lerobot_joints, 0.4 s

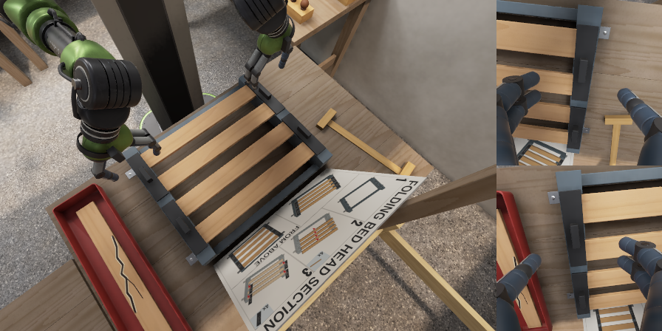R joints -20 -9 110 -37 -102 -93, 401 -159 160, -2 7 -100, -27 96 7, 89, tips 0 -54 145, 12 53 147, -12 52 147. L joints -10 -23 122 -35 -112 -74, 293 234 161, 2 -7 -100, -27 96 -7, 90, tips 0 54 146, 12 -53 147, -12 -52 147. Torso joints 770. Base. Camera 707 -34 724, -32 18 -93, 42 91 4
{"right_j1.pos": -20.3, "right_j2.pos": -8.5, "right_j3.pos": 110.4, "right_j4.pos": -36.5, "right_j5.pos": -102.1, "right_j6.pos": -93.0, "right_grip.pos": 71, "right_thumb_x.pos": 0.0, "right_thumb_y.pos": -53.6, "right_thumb_z.pos": 145.3, "right_index_x.pos": 11.5, "right_index_y.pos": 52.9, "right_index_z.pos": 146.9, "right_middle_x.pos": -11.5, "right_middle_y.pos": 52.3, "right_middle_z.pos": 146.5, "left_j1.pos": -9.9, "left_j2.pos": -23.2, "left_j3.pos": 122.3, "left_j4.pos": -35.0, "left_j5.pos": -112.3, "left_j6.pos": -74.1, "left_grip.pos": 71, "left_thumb_x.pos": 0.0, "left_thumb_y.pos": 54.2, "left_thumb_z.pos": 145.5, "left_index_x.pos": 11.5, "left_index_y.pos": -52.7, "left_index_z.pos": 146.6, "left_middle_x.pos": -11.5, "left_middle_y.pos": -52.4, "left_middle_z.pos": 146.7, "t1.pos": 769.9, "forward.pos": 0.0, "left.pos": 0.0, "turn_left.pos": 0.0}

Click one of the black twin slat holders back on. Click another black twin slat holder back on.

{"done": true}
